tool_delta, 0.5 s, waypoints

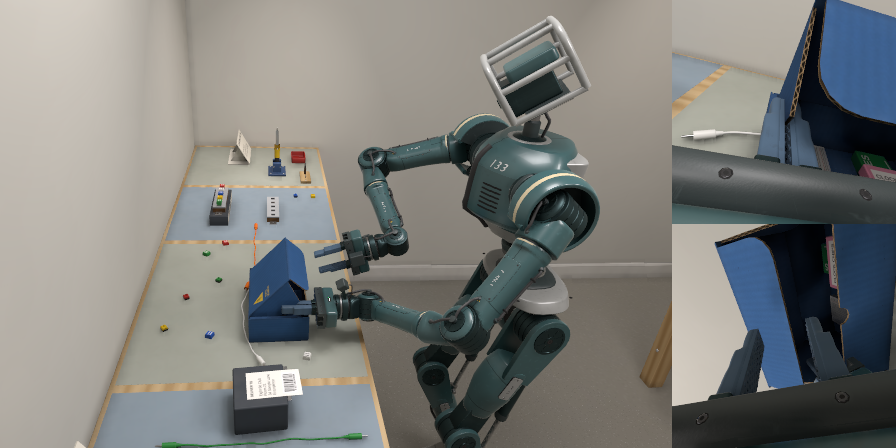R 4 753 1224, -95 30 -10, 30 95 4, 40. L -77 810 1089, -99 -2 -14, -14 -1 99, 2. Base. Camera 906, 3 46 89, 100 -6 0

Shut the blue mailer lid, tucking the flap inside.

R502495542519500500496 L500500500500500500498 B500500500
